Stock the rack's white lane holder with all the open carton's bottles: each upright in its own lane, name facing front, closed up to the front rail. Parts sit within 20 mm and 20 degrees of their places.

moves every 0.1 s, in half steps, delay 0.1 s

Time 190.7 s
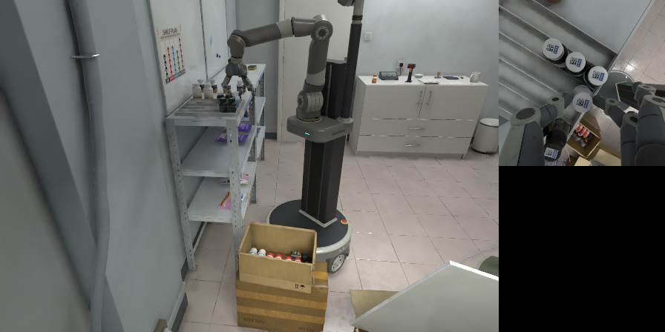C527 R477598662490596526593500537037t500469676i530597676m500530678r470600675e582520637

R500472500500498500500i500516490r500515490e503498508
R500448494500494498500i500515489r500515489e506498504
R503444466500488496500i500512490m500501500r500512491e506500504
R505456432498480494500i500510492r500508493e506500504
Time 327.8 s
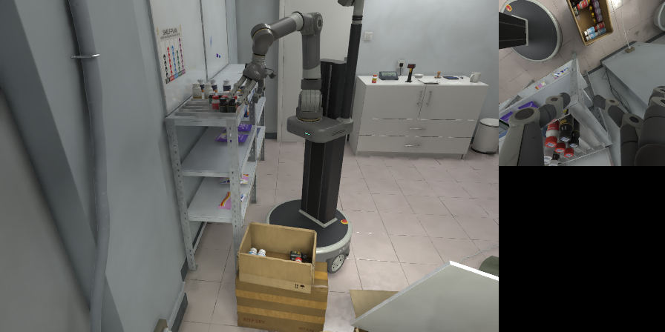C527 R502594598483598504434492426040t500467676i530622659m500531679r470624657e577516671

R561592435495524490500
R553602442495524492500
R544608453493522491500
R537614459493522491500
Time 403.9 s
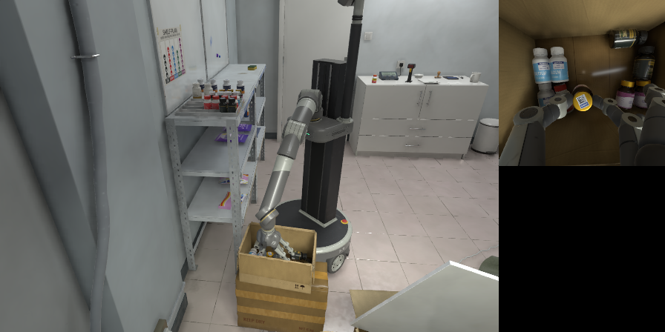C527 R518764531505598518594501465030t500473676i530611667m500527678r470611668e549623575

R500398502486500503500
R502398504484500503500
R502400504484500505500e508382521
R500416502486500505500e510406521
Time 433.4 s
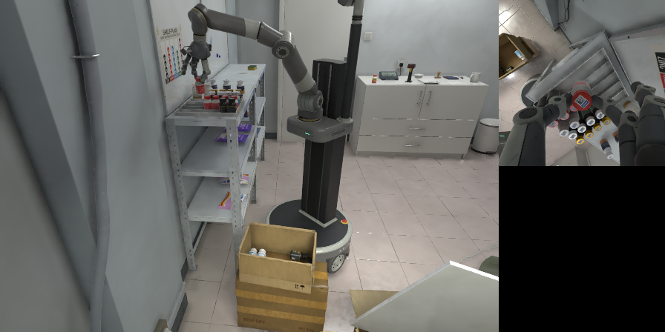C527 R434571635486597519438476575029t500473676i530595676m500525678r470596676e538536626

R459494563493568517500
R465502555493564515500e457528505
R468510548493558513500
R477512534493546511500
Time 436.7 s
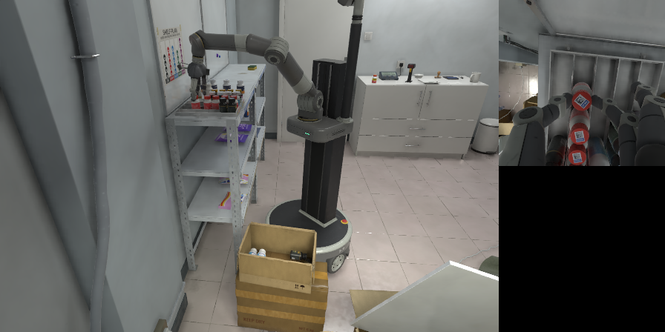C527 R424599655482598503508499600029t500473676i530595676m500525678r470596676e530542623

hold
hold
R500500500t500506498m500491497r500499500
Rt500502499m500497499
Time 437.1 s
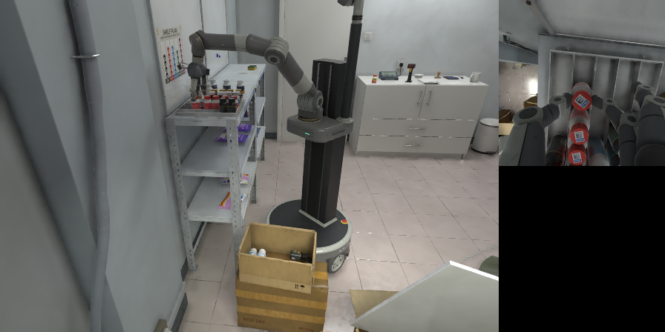C527 R423599655482598503508498600029t500473676i530595676m500525678r470596676e530542623

Rt500499500m500501500r500501500
Rt500498500m500502500r500501500
Rt500496500m500503500
Rm500503500
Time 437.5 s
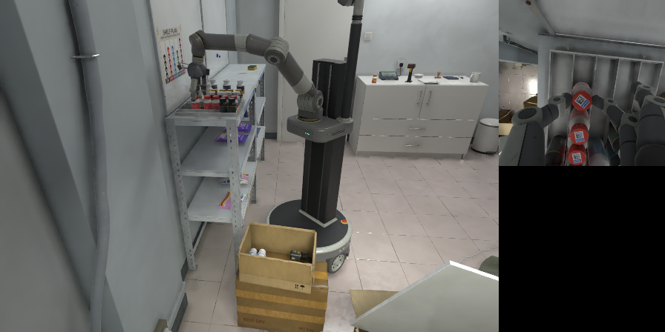C527 R423599655482598503508498600033t500471676i530595676m500527678r470596676e530542623

hold
Rt500498500i500510495r500509495
R500500500500498500500i500517491m500501500r500517490
R500500500502494496500i500520488r500519489
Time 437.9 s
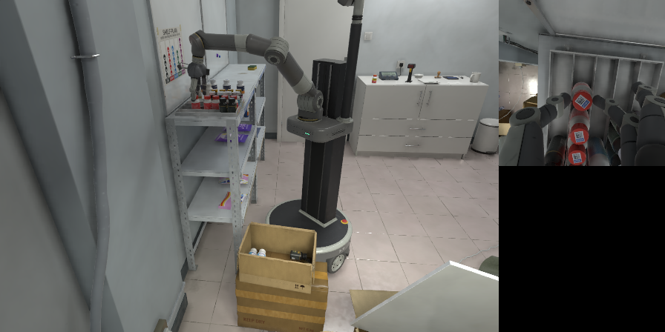C527 R423599655482598503508498600039t500468676i530599674m500530678r470600674e530542623

R500500500505488492500t500499500i500516489m500502500r500518488
R498500500507480489500t500499500i500514490r500513490
R498498502509476487500t500498500i500510492r500508493
R498500502509476485500
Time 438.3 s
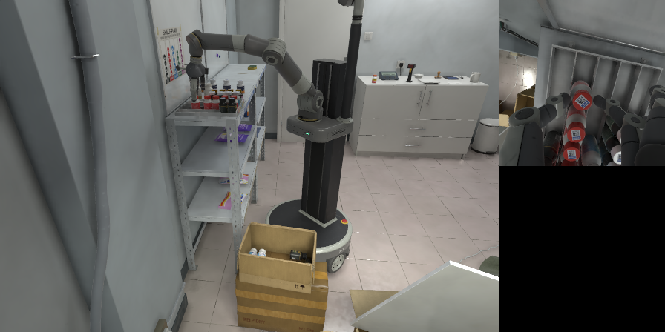C527 R423599655487599506496494600041t500467676i530620661m500531678r470621660e527543625

R498500500507476485500r500503498
R498500500505480486500
R498500500505486490500i500501499
R498500500502492494500
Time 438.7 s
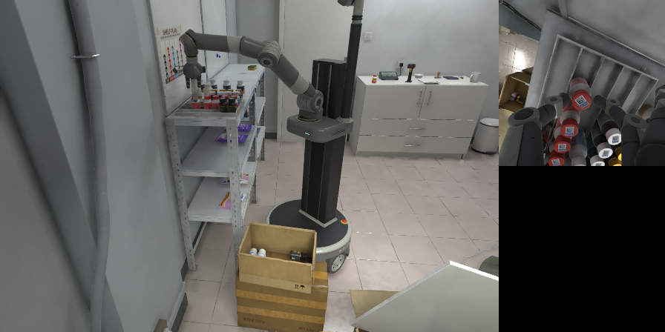C527 R423599655496599510479490597043t500466676i530624657m500532678r470624657e522546628

hold
Rr500502498
hold
Rt500505500m500496500r500502498
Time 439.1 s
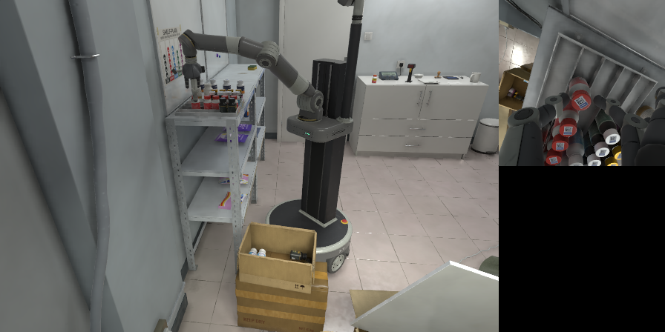C527 R423599655498599510476489597043t500466676i530625657m500532678r470623659e520547629

Rm500495500
Rt500505500r500502498
Rt500505500m500495500
Rt500505500m500495500
Rt500501500m500499500
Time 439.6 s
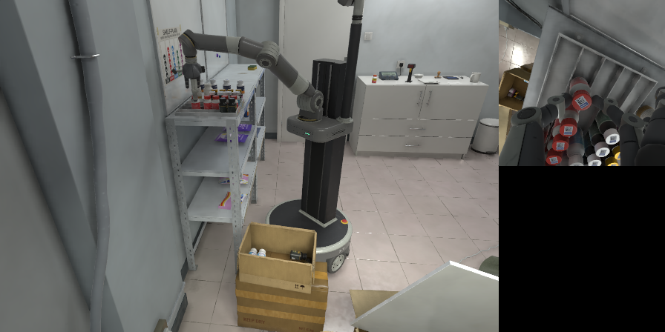C527 R423599655498599510477490597032t500471676i530625657m500527678r470622659e520547629

Rt500503499i500498502m500496499r500501499
Ri500494505r500499501
R502500500500502500500t500504499i500493506m500494499r500497502
R504498500500508500500i500492506r500497502
R504494498500516500500i500493506r500497502
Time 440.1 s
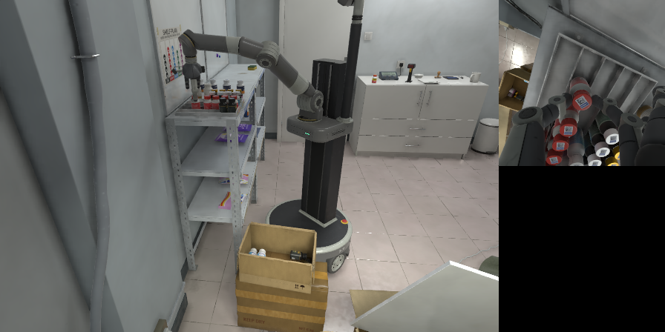C527 R423599655498599510477490597031t500472676i530620661m500526678r470620661e520547629

R506496498500522500500i500493505m500495498r500494504
R506498498500524500500r500493505
R508498499500526500500i500498501
R508498501500526500500i500499501
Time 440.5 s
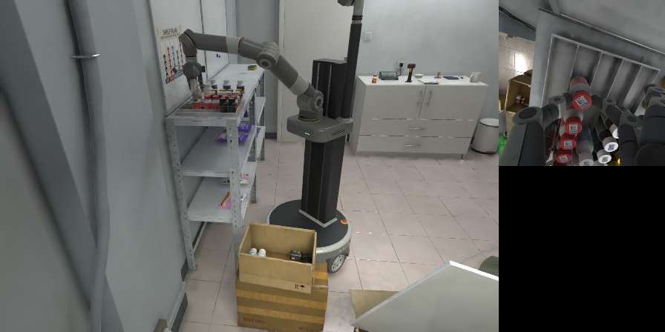C527 R424598655499599510492490599031t500471676i530612667m500526678r470614665e520547628

R508500501500526500500
R506500498500526500500
R506500498500526500500
R508500499500526500500
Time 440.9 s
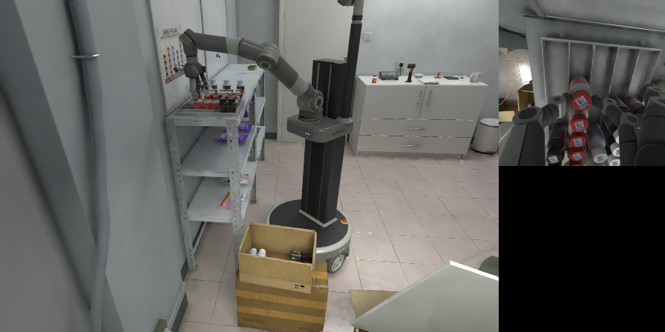C527 R426598654501599510512490599031t500471676i530611668m500526678r470611668e520548627

R508500499500526498500
R508500499500526498500
R506500500500526500500
R508500499500524500500
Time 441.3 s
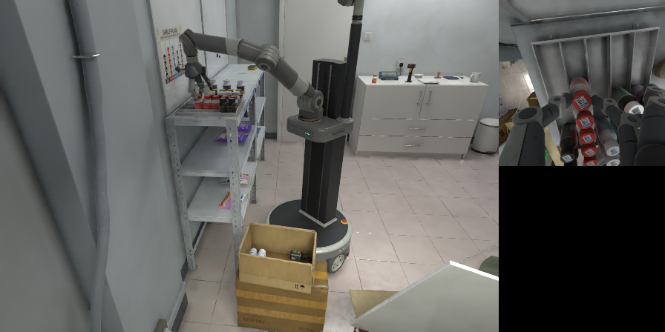C527 R428598654504599510532489594031t500471676i530611668m500526678r470611668e519550625

R506502498500520500500e497512490
R504506500500514500500
R502504500500508498500
hold
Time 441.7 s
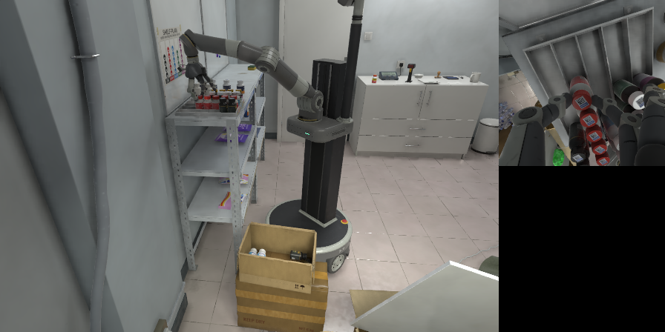C527 R429599654505599509546490588031t500472676i530611668m500526678r470611668e519551623

hold
hold
hold
R500502500500500502500t500502500m500498500
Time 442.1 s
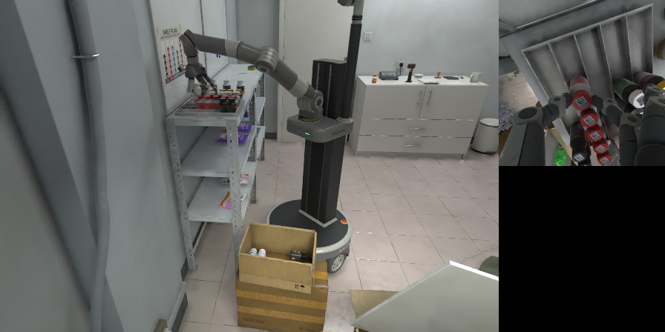C527 R429599654506599509547489587031t500472676i530611668m500526678r470611668e518552624

Rt500501500m500499500
Rt500498500m500501500
Rt500497500m500503500
Rt500496500m500503500
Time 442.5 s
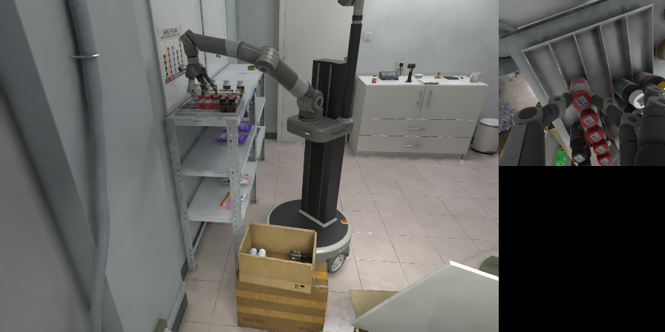C527 R429599654505599509547490587032t500471676i530611668m500527678r470611668e519552623

hold
Ri500505496r500505496
Ri500509493m500501500r500509493
R500486500500492498500i500511492r500511492
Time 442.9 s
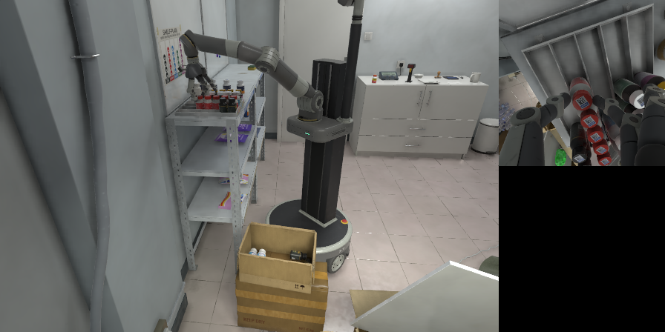C527 R429599654505599509547490587039t500468676i530611668m500530678r470612667e519552623

R500462500500478498500i500509493r500508494
R506444494498464498500i500506495r500505496
R518438481496456496500
R536454455494458498500t500502500i500502498m500498500r500502498
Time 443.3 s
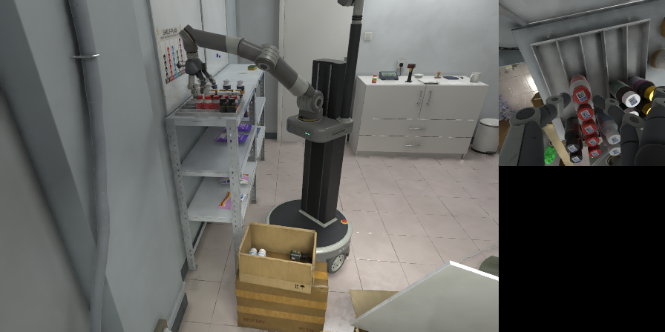C527 R429592653505599510533489594039t500467676i530623659m500530678r470622659e520548627

R558480424494464500500i500501499
R576494402494466500500t500503499m500497499
R583498396494468500500t500504499i500496504m500495499r500496504e599460464
R582502400492470499500t500502499i500499500m500498499r500501500e599464472
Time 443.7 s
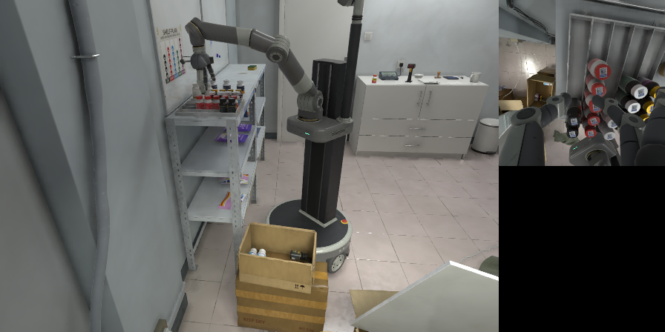C527 R441586638503600506504493600036t500469676i530625657m500528678r470624657e535539624

R584504400494472502500t500503499i500497503m500496499r500496503
R586504401494474502500t500500501i500502498m500501500r500502498
R584504402494476502500t500502500i500499501m500497500r500500499
R580506408494476502500t500503500i500501498m500498501r500505495
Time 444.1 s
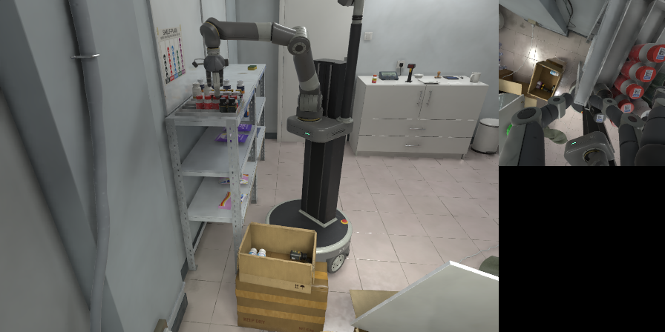C527 R460587616500600502482498598030t500472675i530623658m500525677r470619662e557531620

R582512406494476502500t500502500i500502498m500497500r500503497
R584524404494478502500i500505495m500500501r500506495e570490506
R580542406494480502500t500501500m500499500
R573556410494480502500t500503499i500502498m500496499r500503498
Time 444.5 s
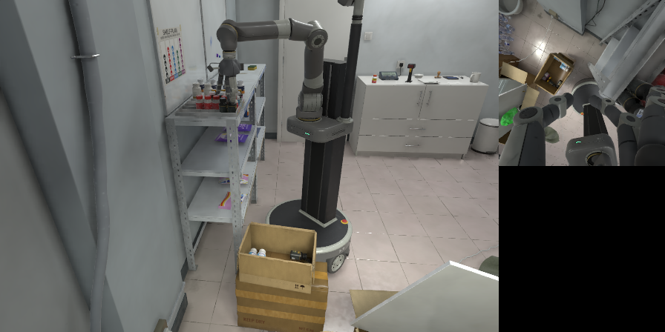C527 R478590595498600497465502593026t500473676i530620661m500523678r470619662e574526622

R571566415494480504500t500504500i500505495m500497500r500503497
R566576421494482504500t500502499i500504496m500497499r500500499
R562586427494482504500t500500501i500506495m500500501r500502498
R553596434494482506500t500500501m500499500r500501499
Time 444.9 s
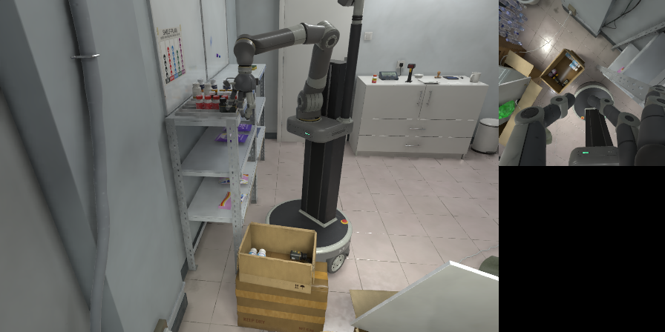C527 R494604576497600492451505587021t500476675i530619662m500520677r470623658e586527621

R547606444494482506500t500502500i500503497m500497500r500497503
R542612449494484506500t500504500i500503497m500498500r500501500
R538614451494484506500t500503499i500501499m500496499r500498501e523526462
R538614453494484506500t500501500i500502498m500500501r500502499e519530457
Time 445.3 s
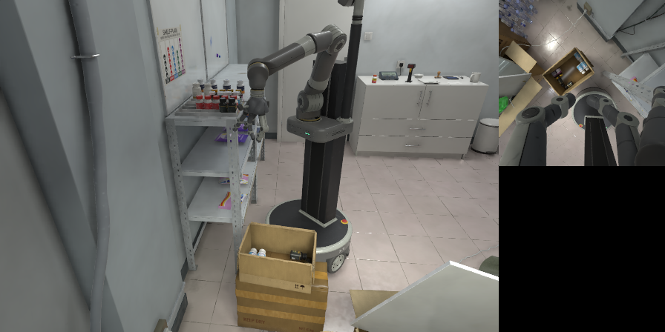C527 R504627563495599488439506579018t500477676i530622659m500518677r470623658e592531615

R538616453493484507500t500501500m500498500
R538616453493486507500i500501499m500501501
R538614455493486507500t500502500i500499501m500497499r500502498
R538616455494486506500t500501500i500501500m500501500r500502498
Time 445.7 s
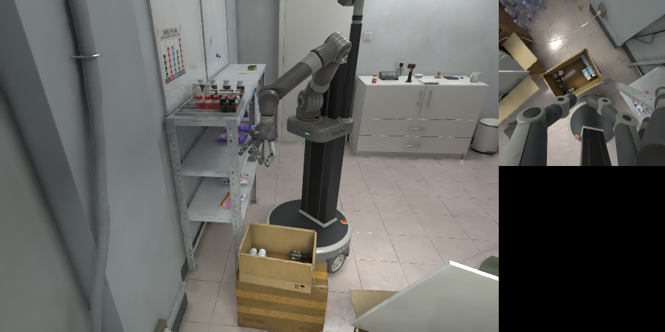C527 R513653552492598484430506571015t500479676i530624657m500517678r470623659e595539605

R538616455494486506500e502548452
R538614453493486507500r500503497e502552452
R542616453493486507500e498554452
R540616455494486506500e496558454
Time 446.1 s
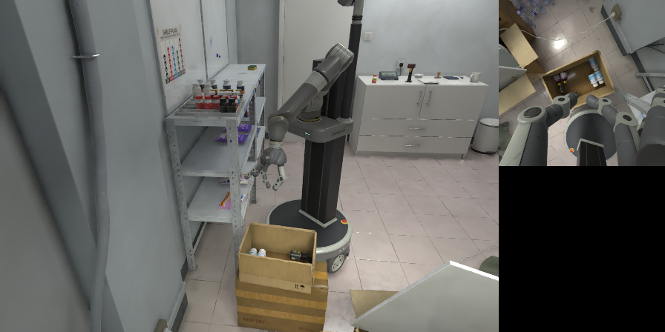C527 R522678542490597480422505563015t500480675i530624658m500518678r470622659e596549594

R540616455494486506500r500504496e494564453
R540616453493488507500e494568455
R540614453493488507500e496574456
R540616453494486506500e499582458
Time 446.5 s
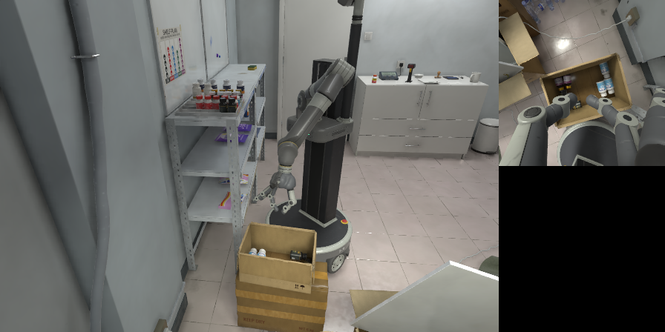C527 R529701533488596476417504555015t500480675i530624658m500518678r470622659e595564583

R540616453494486506500
R538616457493488507500
R529610464496490506500
R520604476496494504500e514602477
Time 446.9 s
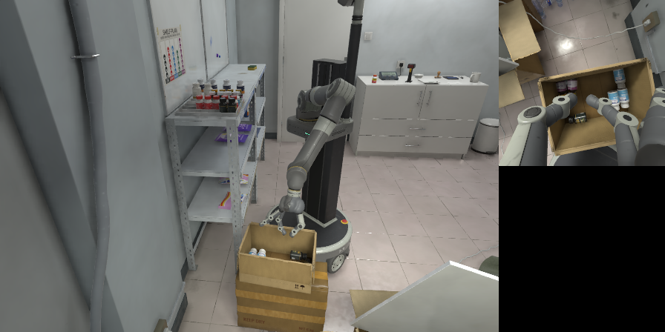C527 R539729522486595471411500546015t500480675i530624658m500518678r470622659e596584575

R509600487e513600483
R502594494e507594489
R500590496e499592492
R500588496
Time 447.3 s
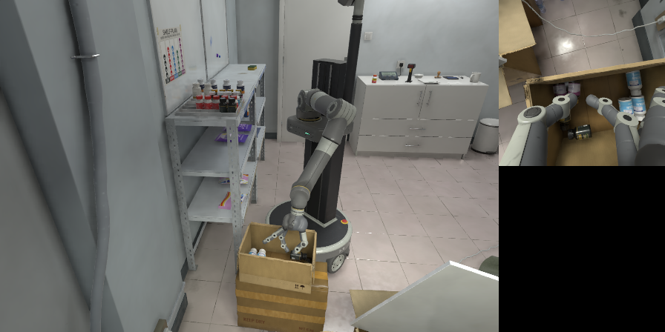C527 R542751519485594470410499543015t500480675i530624658m500518678r470622659e598604571

R502588496
R510580495
R527556492
R535532491
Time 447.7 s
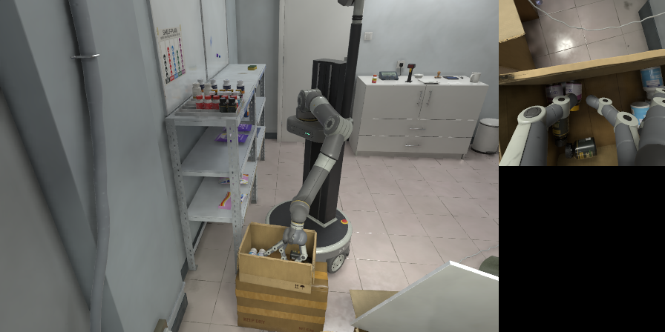C527 R543770518485594470410499543015t500480675i530624658m500518678r470622659e596622571

R521512494
hold
hold
R500500500
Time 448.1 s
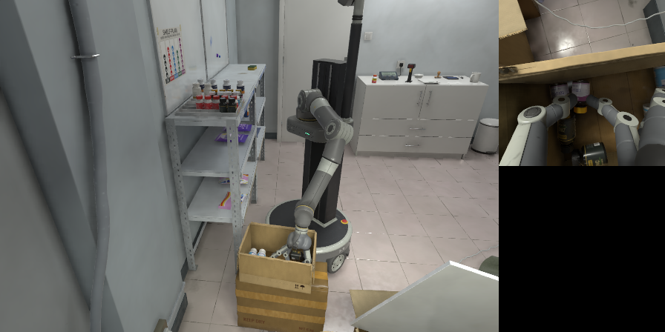C527 R548774517485594469410499543015t500480675i530624658m500518678r470622659e598625571

hold
hold
R500520500500498500500
R502540500
R500544502
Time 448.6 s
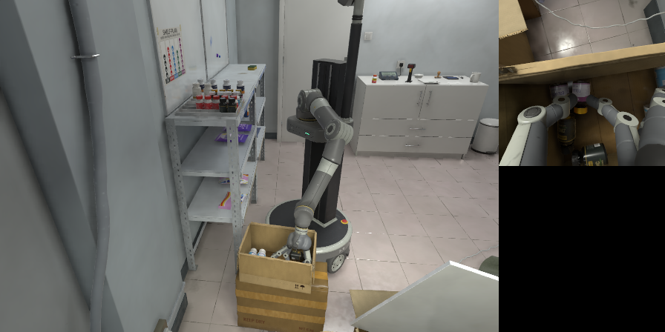C527 R548776517485594469410500543015t500480675i530624658m500518678r470622659e597627571

R502536500
R502528500
R500520500
R500510500
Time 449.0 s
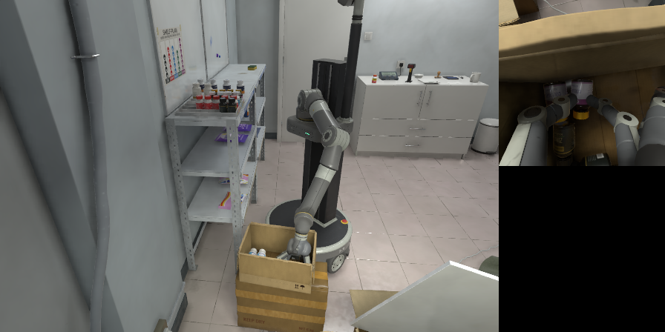C527 R548785517485594470410499543015t500480675i530624658m500518678r470622659e595634572

R498504504t500501500i500500499m500496499r500502498
R487504513t500502499i500498502m500495498r500499501
R476504522i500496503r500497502
R470504528i500497502m500497499r500497502
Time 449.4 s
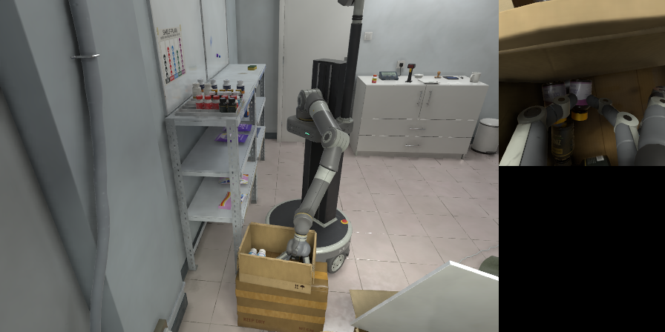C527 R547785518485594469410500543014t500480675i530621660m500517677r470621660e595635573

R470504526i500498502r500497502
R480504519r500494504
R491502509t500502500i500505496r500494505
R498488506t500501500m500499500r500498502
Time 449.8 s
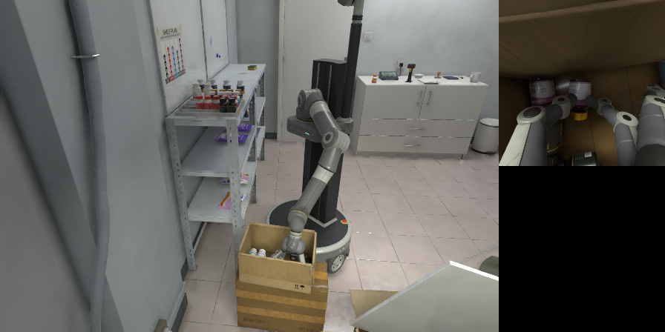C527 R542785522486594469409500542014t500479675i530614666m500516677r470618663e596637573

R498470504t500497501i500505496m500504501r500506495
R500460500t500494501i500505496m500508501r500510491
R500462500i500505496r500510492
R500478500i500505495
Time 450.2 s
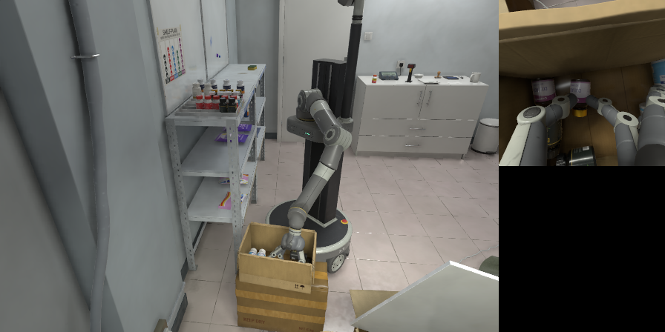C527 R542780523485594469410500543017t500478676i530619662m500519678r470618662e598632572

Ri500504496
Ri500504496
Ri500503497
R502498502500500498500t500496500m500504500
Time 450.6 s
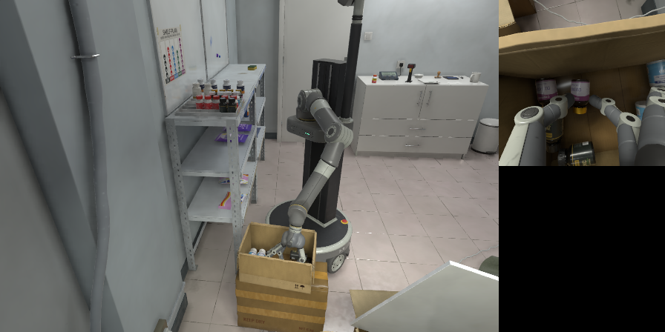C527 R542777523485594469409500543025t500475676i530620661m500523678r470625657e598630572

R507500515498500494500
R512502527495498490500t500496500i500503497
R514502531493498487500t500495500i500503497m500505500
R512500527495498490500i500503497
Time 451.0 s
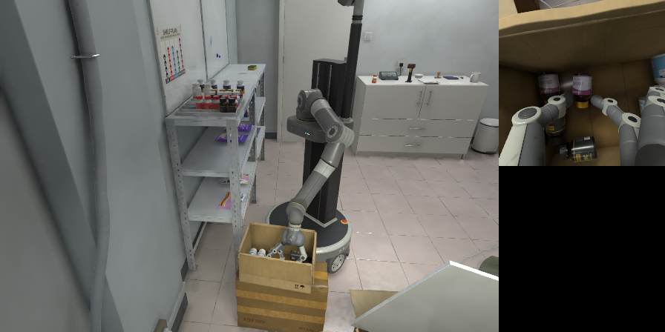C527 R544777526490594467409505542033t500471676i530618663m500527678r470625657e600630572

R507500517496500494500i500503497
hold
hold
R500502500i500506495
Ri500506495
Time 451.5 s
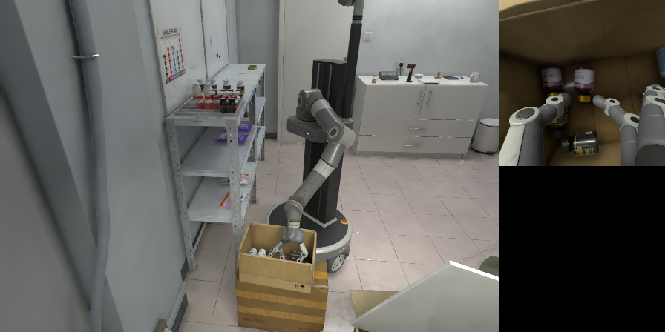C527 R545777529494593465410510542040t500468676i530615665m500531678r470625657e601631573

hold
Ri500505496
Ri500505496e484490495
Ri500505496e465478489
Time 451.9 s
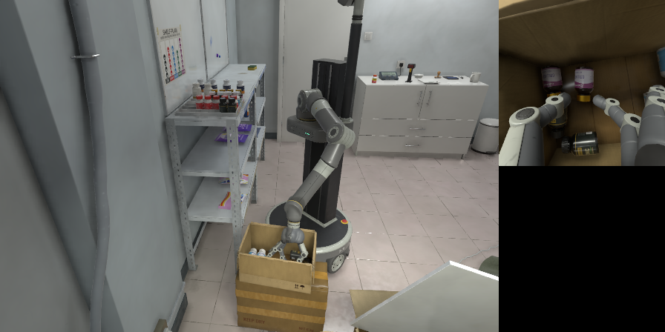C527 R545778529494593465410510542040t500467676i530619662m500531678r470625657e601631573

Ri500504496e459472489
Re457472491
Ri500503497e451478490
R500514500i500505496
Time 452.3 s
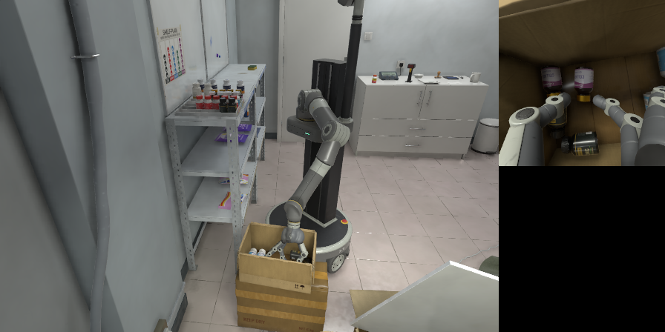C527 R545778529494593465410510542040t500467676i530621660m500531678r470625657e593626571

R500534502500498498500
R500546502i500503497
R498548504
R500538502
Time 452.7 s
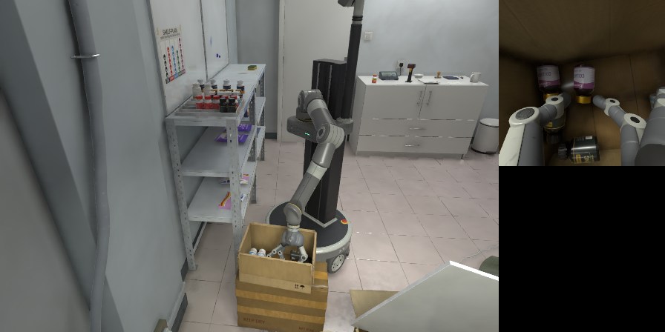C527 R545784529495594465409510541040t500467676i530625657m500531678r470625657e588630571

R502526502
R502520500
R500520500
R500514500
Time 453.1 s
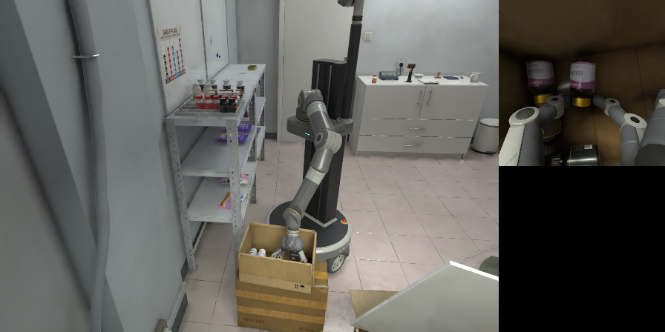C527 R545791530495594465409511541040t500467676i530625656m500531678r470625657e587637572

hold
hold
Rt500502500m500499500
Rt500506500m500495500
hold
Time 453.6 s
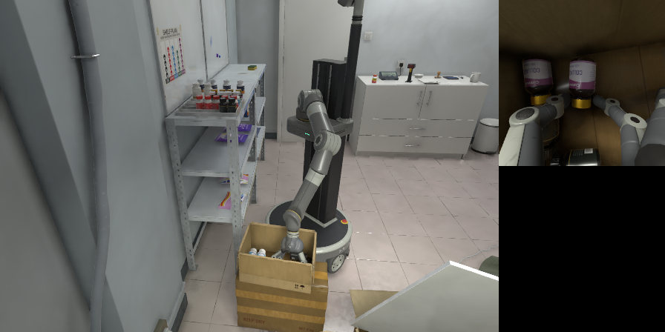C527 R545793530495593465409511541040t500468676i530625656m500531678r470625657e586638572

Rt500506500m500495500
Rt500502500m500499500
Rt500503499i500497502m500495499r500498501
Ri500493506r500496504
